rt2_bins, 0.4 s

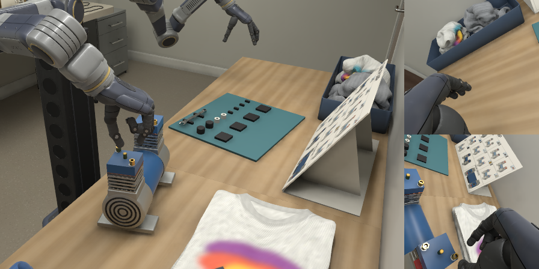R 479 -499 1033, 0 0 -100, 66 75 0, 14, tips 16 25 125, 15 64 126, 6 43 74, -10 40 66, -22 39 59. L 374 447 975, 0 0 -100, -97 -26 0, 96, tips 15 12 123, 21 -106 124, 4 -106 125, -13 -107 122, -28 -104 102. Base. Camera 857 -1070 1425, -33 81 -49, 91 40 5

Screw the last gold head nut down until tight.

0 128 128 127 128 127 109 255 129 135 126 130 120 125 128 128 126 128 128 127 128 128 127 128 128 128 128 128 128 0 128 128 128 128 128 128 128 128 128 128 128 128 128 128 128 128 128 128
